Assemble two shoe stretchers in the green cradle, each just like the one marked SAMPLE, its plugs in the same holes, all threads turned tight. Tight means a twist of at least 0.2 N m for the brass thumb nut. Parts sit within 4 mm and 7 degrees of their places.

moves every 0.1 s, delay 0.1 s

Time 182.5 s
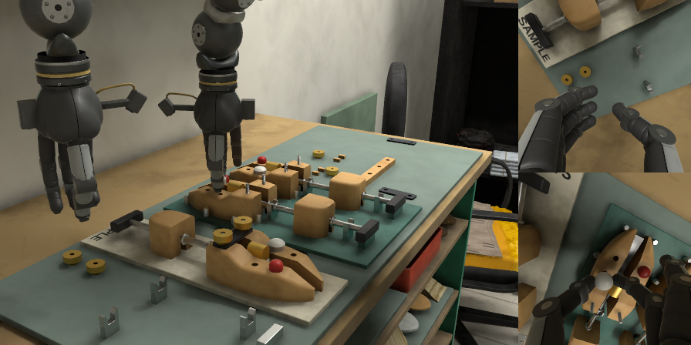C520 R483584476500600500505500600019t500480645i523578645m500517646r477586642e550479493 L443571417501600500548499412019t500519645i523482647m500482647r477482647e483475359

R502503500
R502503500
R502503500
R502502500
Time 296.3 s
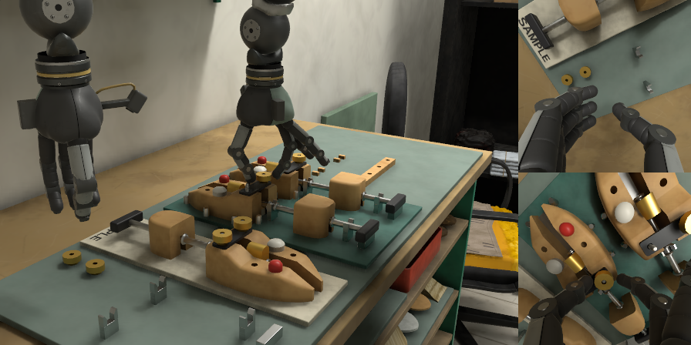C520 R501583480501600500591499542031t500475645i523601630m500523646r477602629e558467506 L443570416501600500548499412019t500519645i523482647m500482647r477482647e483474359

R501499500500503500500t500506500m500495500
R501499499500505501500
R502499500500508501500t500506500m500495500
R502500500500516500500t500501500m500499500
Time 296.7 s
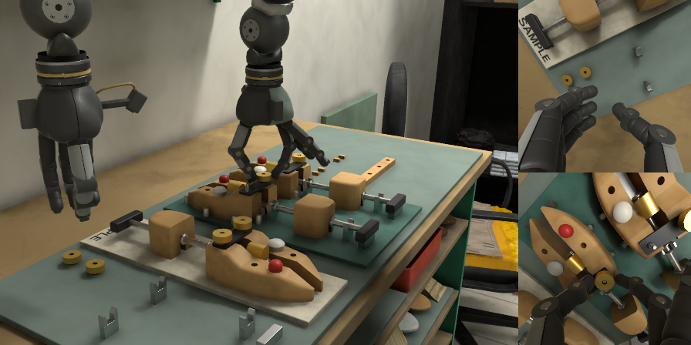C520 R501583480500600500593500538024t500479645i523601630m500521647r477602629e558467506 L443570417501600500548499412019t500519645i523482647m500482647r477482647e483474359

R502500500500526500500t500505498i500501499m500494498r500499501
R502500501500540500500t500509496i500498502m500488495r500496504
R502499501500552500500t500512496i500494505m500484494r500494505
R502499501500558500500i500492506r500494505
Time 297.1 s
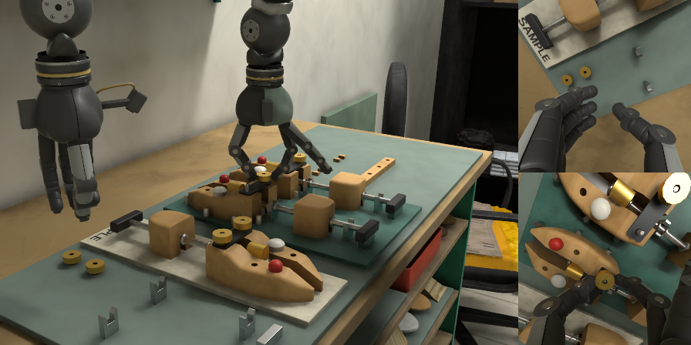C520 R501583480500600500600500499021t500480645i523601631m500519646r477602630e558471509 L443570416501600500548499412019t500519645i523482647m500482647r477482647e483474359

R502499500500561500500t500511496i500492506m500484494r500494505
R501499500500559500500i500494505r500494505e500517504
R501499500500558500500i500493504r500493505
R501499500500559500500r500493505
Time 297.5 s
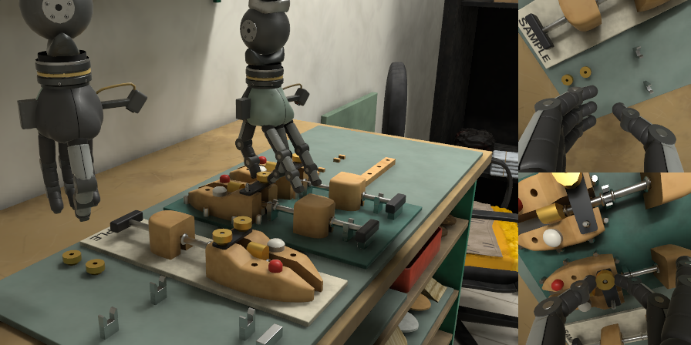C520 R501583480500600500563500422020t500481645i523593637m500519646r477595635e559479513 L443570417501600500548499412019t500519645i523482647m500482647r477482647e483474359

R502499500500560500500i500498502r500496503e500514503
R502499501500560500500r500495503e500504501
R502499501500557500500r500497502
R502498500500557500500i500502499r500499500e499502498
